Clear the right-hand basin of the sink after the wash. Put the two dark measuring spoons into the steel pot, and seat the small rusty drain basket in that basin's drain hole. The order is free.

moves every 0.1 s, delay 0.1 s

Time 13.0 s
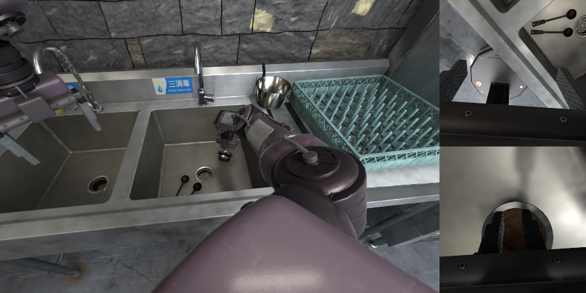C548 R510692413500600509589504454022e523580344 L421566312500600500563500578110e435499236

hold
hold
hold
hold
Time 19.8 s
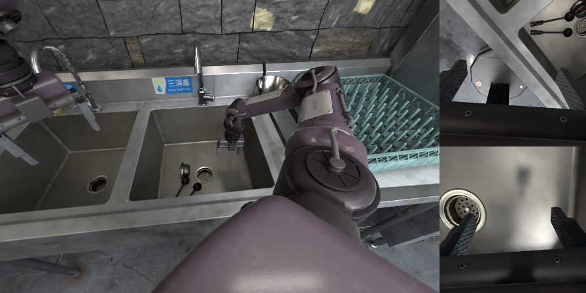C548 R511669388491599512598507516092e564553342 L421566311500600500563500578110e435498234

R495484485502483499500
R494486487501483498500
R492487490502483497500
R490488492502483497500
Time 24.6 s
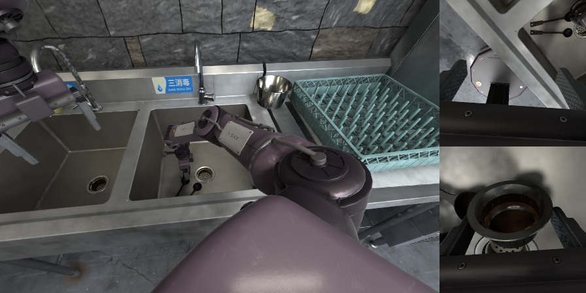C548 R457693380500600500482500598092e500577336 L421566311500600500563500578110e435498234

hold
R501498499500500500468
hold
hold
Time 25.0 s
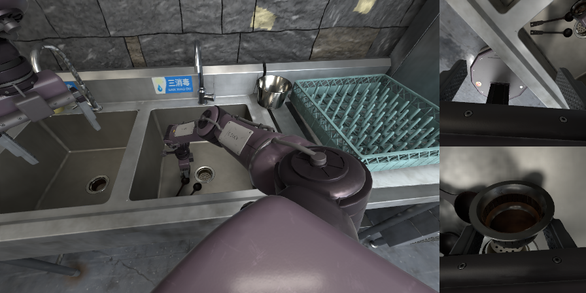C548 R457693380500600500482500598065e500577336 L421566311500600500563500578110e435498234

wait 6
R501498497
hold
hold
hold
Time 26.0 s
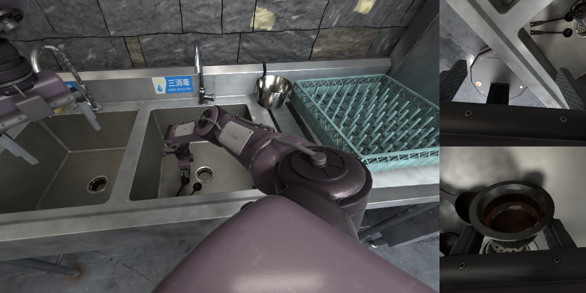C548 R457693380500600500482500598065e500577336 L421566311500600500563500578110e435498234

R501488499
R501479499501501501500
R501482502503504504500
R500491503504506508500
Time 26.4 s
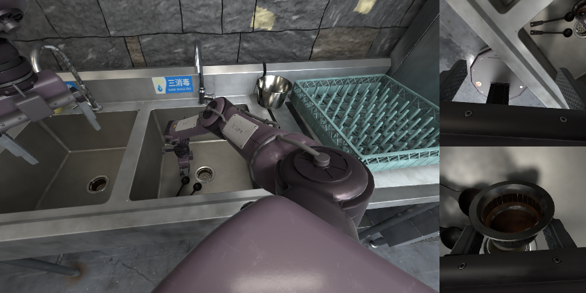C548 R457688380497600502485498599065e506571341 L421566311500600500563500578110e436498234

R499496504505508510500
R498499505505509511500
R498501505505508512500
R498501505505508512500
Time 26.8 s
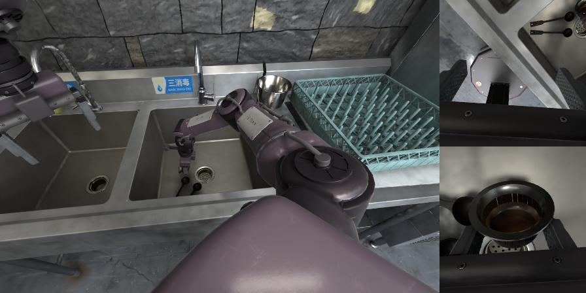C548 R456688383482598511498489599065e518570345 L421566311500600500563500578110e435498234

R498500505504508511500
R499500504504508511500
R499500505504508512500
R499501505503507512500
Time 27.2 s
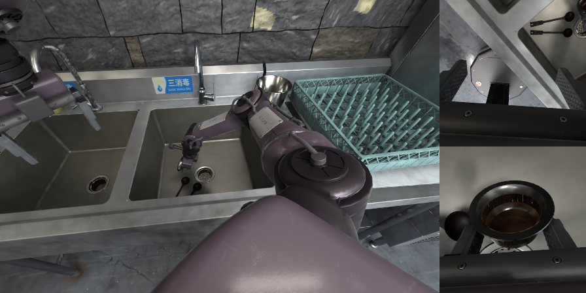C548 R456688385467592520513484598065e527572346 L421566311500600500563500578110e435498234

R498500505503507513500
R498500505503507513500
R499500505503508512500
R499500504502507512500
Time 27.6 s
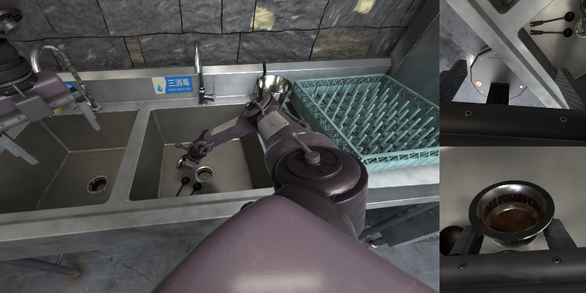C548 R454689388453584528527484595065e534575345 L421566311500600500563500578110e435498234

R499500504502506513500
R499499505502506514500
R499499505501507513500
R499499505501506513500
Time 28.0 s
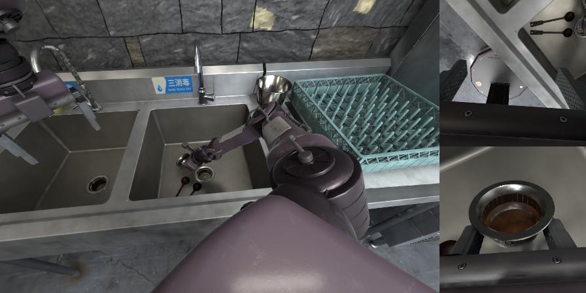C548 R454689391440572535540489591065e538580343 L421566311500600500563500578110e435498234

R499499504501506513500
R499499504501506514500
R499501504501505513500
R500503503501504511500
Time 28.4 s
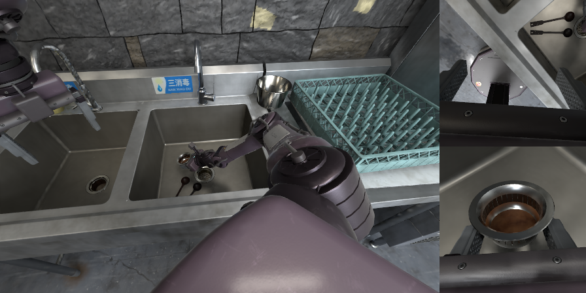C548 R453690393430559541549497587065e538587339 L421566311500600500563500578110e435498234

R500507501500502507500
R501510500
R500506499
R500501499
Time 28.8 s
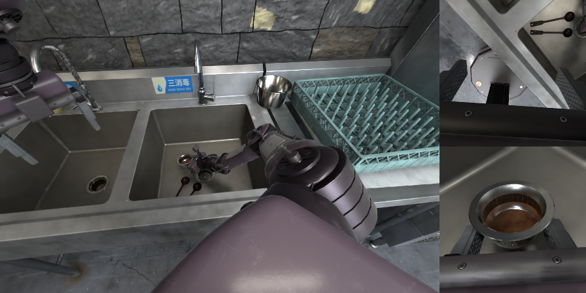C548 R453694394427554542551500586065e536593335 L421566311500600500563500578110e435498234

hold
hold
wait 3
R499498500
hold
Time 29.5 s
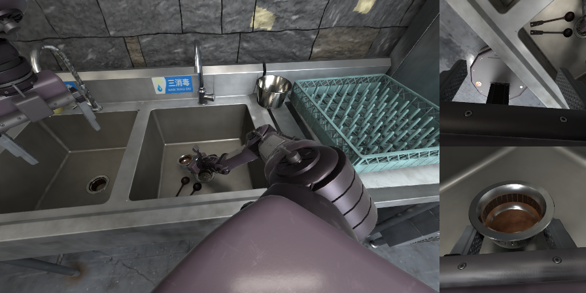C548 R453694394428554543551500586065e535593335 L421566311500600500563500578110e435498234

hold
hold
R501502498
R501505498
R500505498
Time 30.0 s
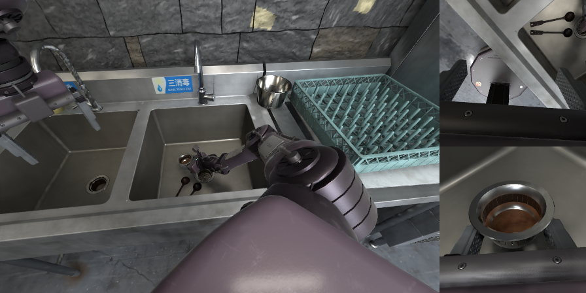C548 R453695394428555542551500586065e534594335 L421566311500600500563500578110e435498234

R500502500500500500540
R500500499500500500540
R500499499500500500540
R500499499500500500536
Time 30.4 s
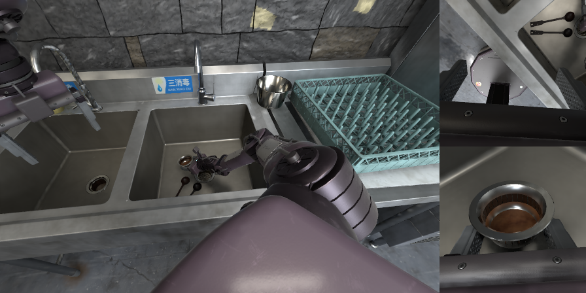C548 R453696394428554542550500586077e533595334 L421566311500600500563500578110e435498234

hold
hold
R500497498
R501494498499500497500
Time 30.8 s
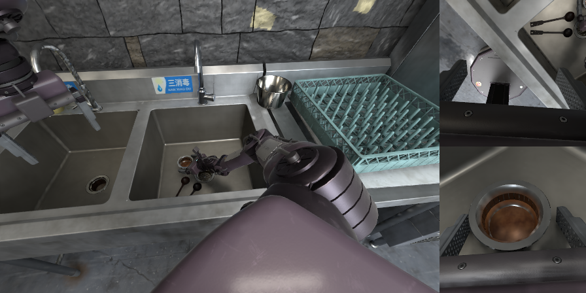C548 R453696394428555542550500586106e533595334 L421566311500600500563500578110e435498234

R503490499497500494500
R504485498495500490500
R504483496493500488460
R504482497493499488460
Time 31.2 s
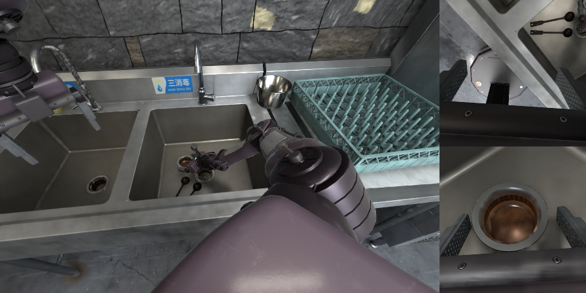C548 R454692393434565539551499586106e538584340 L421566311500600500563500578110e435498234

R504484497493499487460
R502488498493499487460
R500492499493500487460
R500494499492500487460
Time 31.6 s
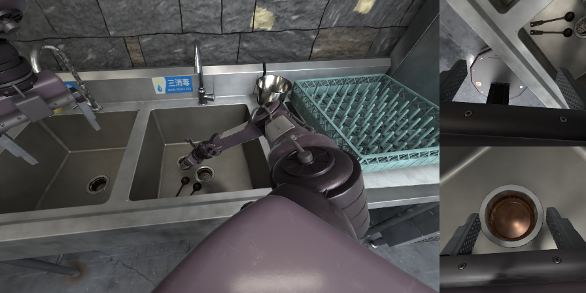C548 R456686393448580530550499587066e537576344 L421566311500600500563500578110e435498234

R499494499492499487461
R500494499493499487500
R500493499493500488500
R500493499493500488500
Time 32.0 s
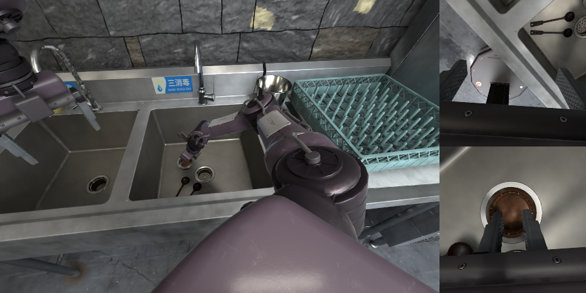C548 R455684393465591520549500587020e528573345 L421566311500600500563500578110e435498234

R500494499494499488500
R500495499495499490500
R500495499496500494500
R500496499498501497500
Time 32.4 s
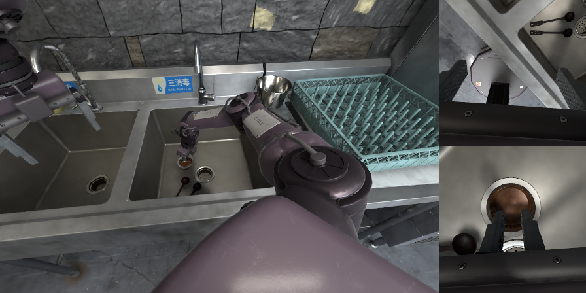C548 R455682393478597512548500588020e518572344 L421566311500600500563500578110e435498234

hold
hold
R501499498
R500501498
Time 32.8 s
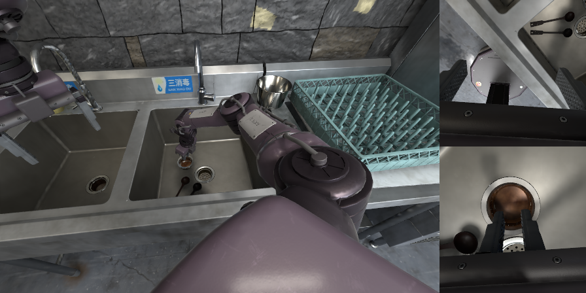C548 R455682393481598511549500587020e516572344 L421566311500600500563500578110e435498234

R499510498
R497519499500499500500
R497523499
R499522499
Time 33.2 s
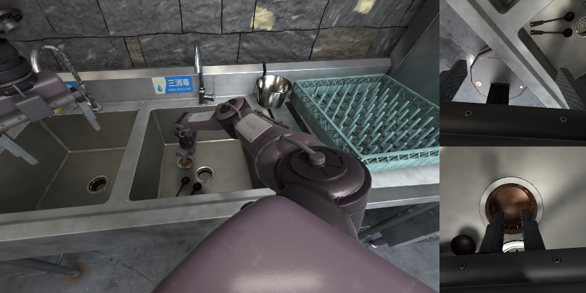C548 R454688394481598510548500588020e509578339 L421566311500600500563500578110e435498234

R501520499
R501515498501500500530
R500507497
hold
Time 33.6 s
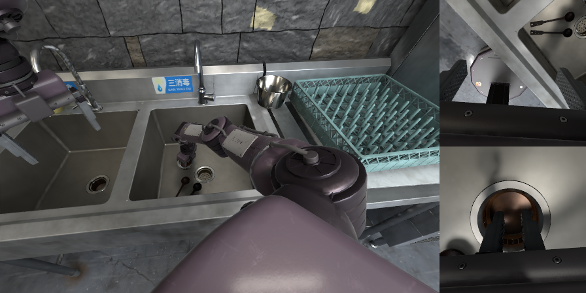C548 R454697394481598510548500588020e501586332 L421566311500600500563500578110e435498234

hold
hold
hold
hold
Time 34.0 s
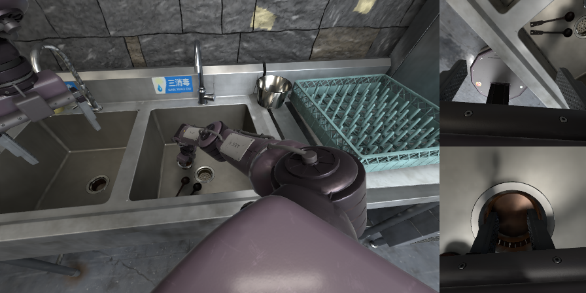C548 R454697394481598511548500588035e501586331 L421566311500600500563500578110e435498234

hold
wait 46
R502489497
R504480496500499500500
R513479494500494500500
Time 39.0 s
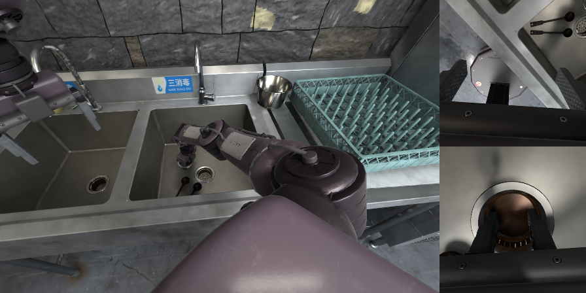C548 R454694394481598511548500588036e507582337 L421566311500600500563500578110e436498234

R523485489500488500500
R531488485500485500500
R537491481499485500500
R538495481499486500500
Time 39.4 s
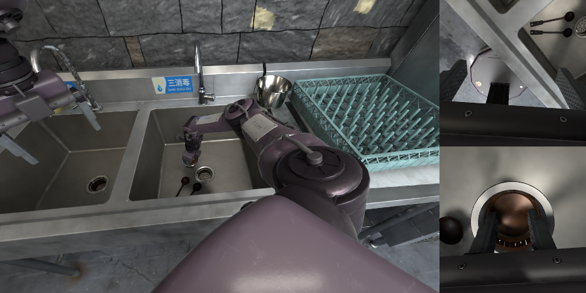C548 R465689389480598508531499595036e527573345 L421566311500600500563500578110e435498234

R535500483500487500500e528489504
R528502488500490500500
R519502492500493500500
R510502495500496500500
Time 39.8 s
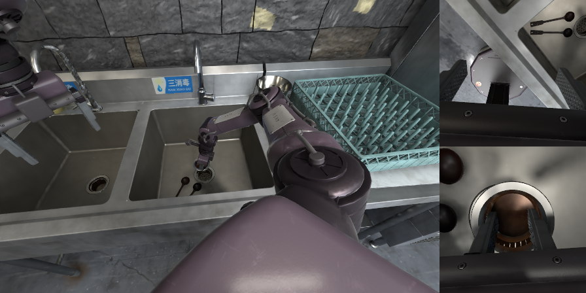C548 R479689383479598504514499599036e538569346 L421566311500600500563500578110e435498234

R503500497
hold
hold
hold
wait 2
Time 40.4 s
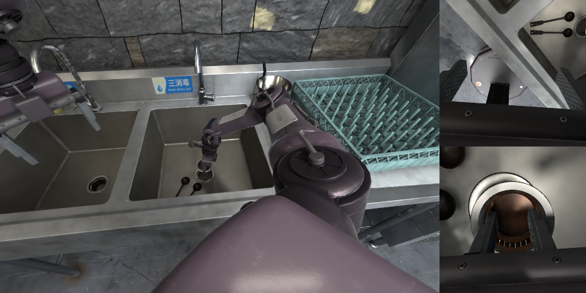C548 R480690383478598503512500599036e538569346 L421566311500600500563500578110e435498234

R500506495
R499513491
R499516491
R500515493
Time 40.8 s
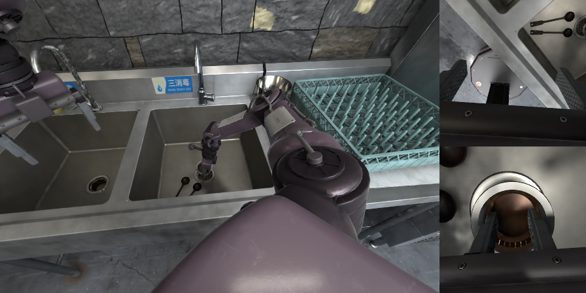C548 R480695380479598503512500599036e537572346 L421566311500600500563500578110e435498234

R500514496
R500514497
R500513498
R500513499
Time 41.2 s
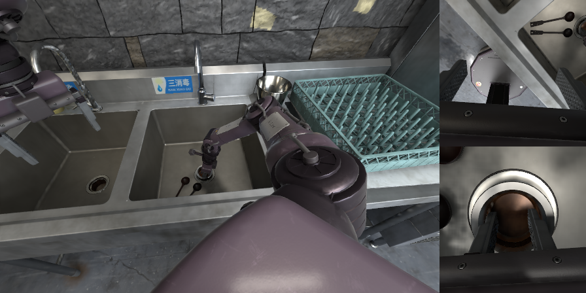C548 R480702379479598503512500599036e533576344 L421566311500600500563500578110e435498234

R501512499
R500510499
R501505499
hold
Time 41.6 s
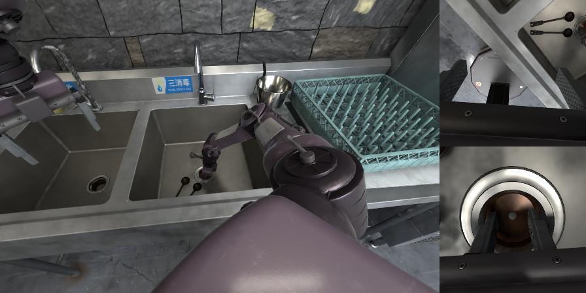C548 R480706379478598503512500599036e531580343 L421566311500600500563500578110e435498234

R500499499500500500490
R500499499500500500490
R500499499500500500490
hold
R501500499500500500497
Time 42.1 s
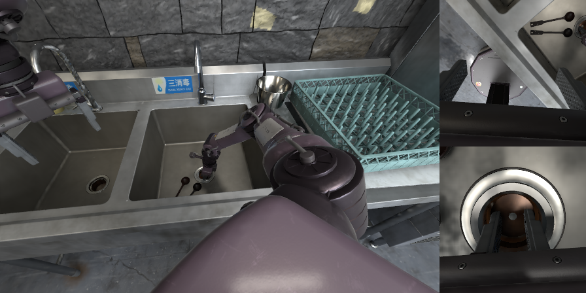C548 R480706379479598502512500599026e530580343 L421566311500600500563500578110e435498234

hold
hold
R500499499
hold
hold
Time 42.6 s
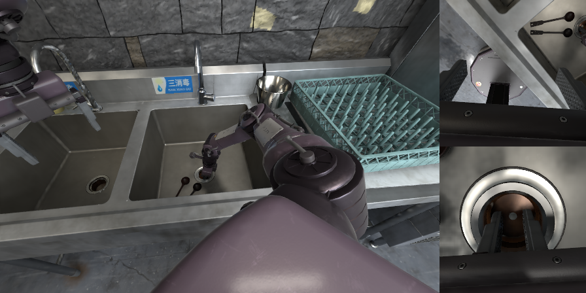C548 R480706379479598502512500599024e530580343 L421566311500600500563500578110e435498234

hold
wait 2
R500487499
R500476499500499500506
R499471498501496499500
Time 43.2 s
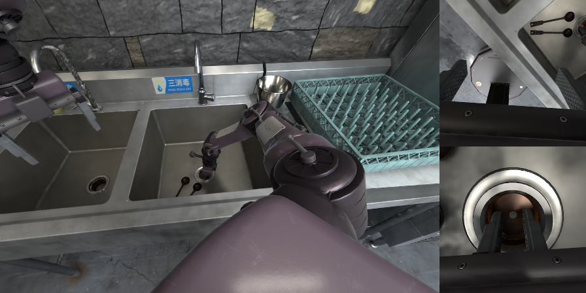C548 R480701379479598503511500599024e533576344 L421566311500600500563500578110e435498234

R499472494501492498500
R496478489500487497500
R493485485500483496500
R490489481500482496500
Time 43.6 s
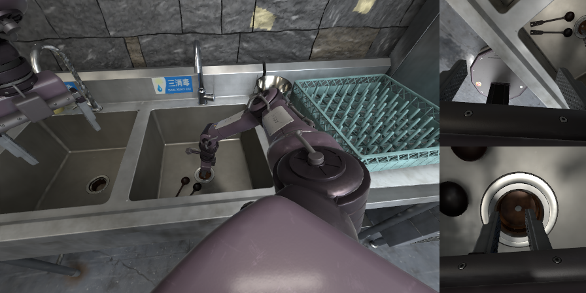C548 R478692375482598500493499600030e535569346 L421566311500600500563500578110e435498234

R490490479500482496500
R489489478500482497500
R489489477499482497500
R489491475499482497500
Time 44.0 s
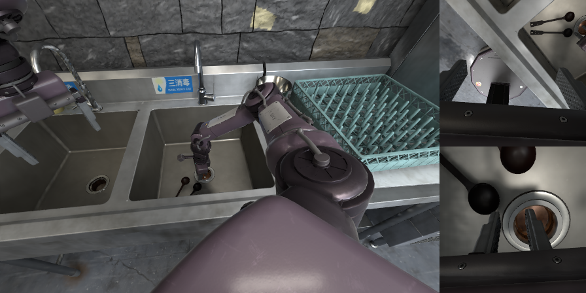C548 R473688366488599495465500594030e531566347 L421566311500600500563500578110e435498234

R488493473499482497500
R487494471499482497500
R486495470498482497500
R486496469498482497500e476497497
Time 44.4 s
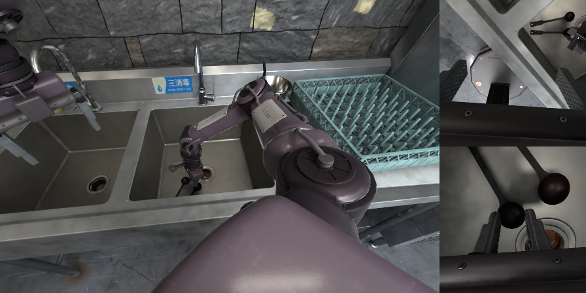C548 R467685354495599491441504580030e524564347 L421566311500600500563500578110e435498234

R486497468498482498500e474499497
R486497469497483498500e475500496
R487497472497484498500
R490497478498487499500
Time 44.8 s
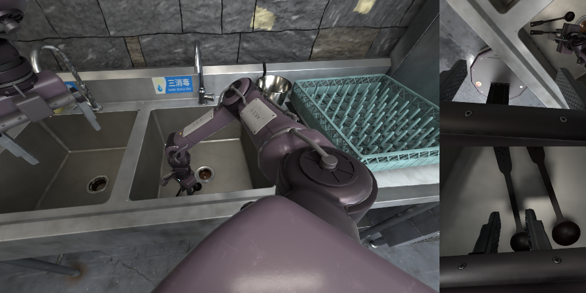C548 R461684341501599486422509561030e515563346 L421566311500600500563500578110e435498234

R494498485499491499500
R497499492499495500500
hold
hold
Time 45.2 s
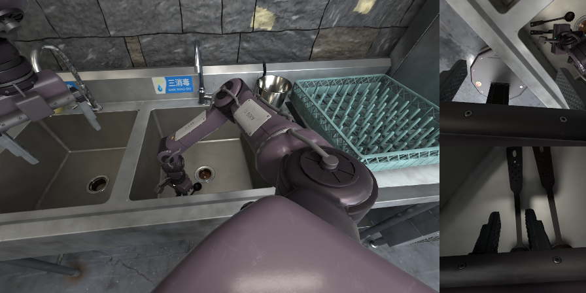C548 R460684337503599485416510554030e512563345 L421566311500600500563500578110e436498234

hold
R499510500
R498521500
R499524500
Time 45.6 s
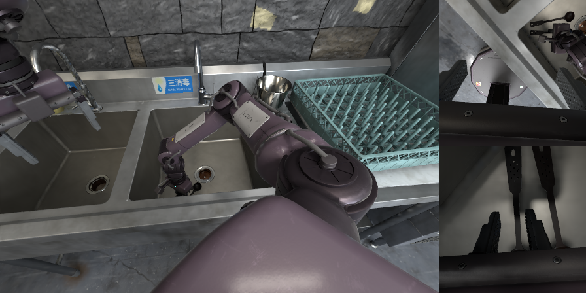C548 R459689337503599485417511554030e510566344 L421566311500600500563500578110e435498234

R500522499
R500519499
R501515499
R500508499
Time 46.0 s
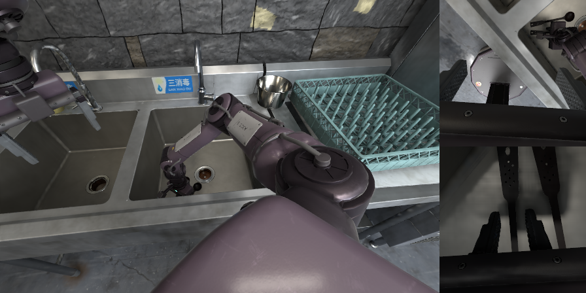C548 R459698337503599485417511554030e507572341 L421566311500600500563500578110e436498234

hold
hold
R501499499500500499470
hold
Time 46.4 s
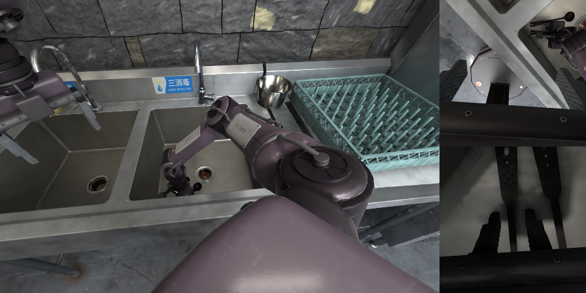C548 R459699337503599485417511554030e506573340 L421566311500600500563500578110e435498234

hold
hold
hold
hold
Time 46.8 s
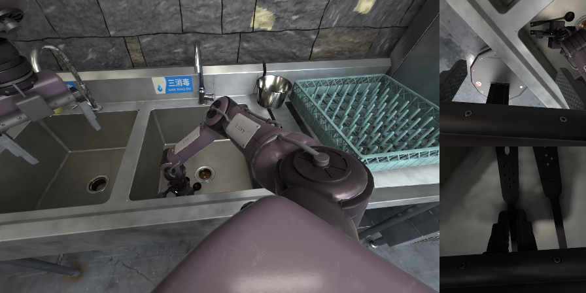C548 R459699337503599485417511554008e506573340 L421566311500600500563500578110e436498234

R500498499
R500491499
R500483499
R500477500
R501475499
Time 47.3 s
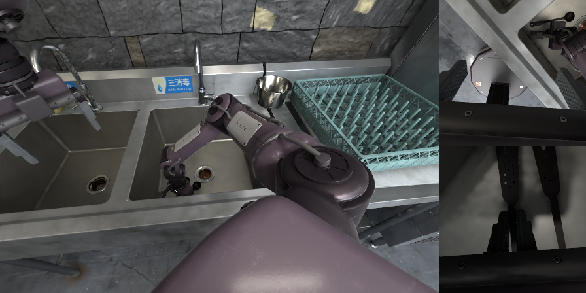C548 R459694337503599485417511554008e508569342 L421566311500600500563500578110e436498234

R500479499
R500486499
R500493499
R500497499
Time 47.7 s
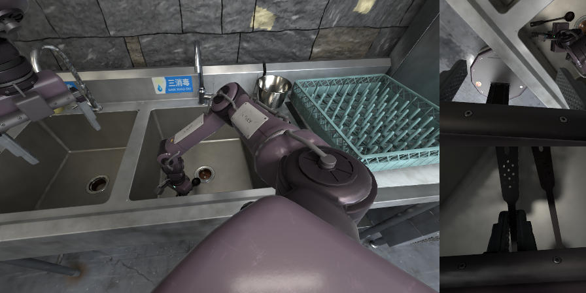C548 R459686337503599485417511554008e510565344 L421566311500600500563500578110e435498234

hold
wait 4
R501500499
hold
hold
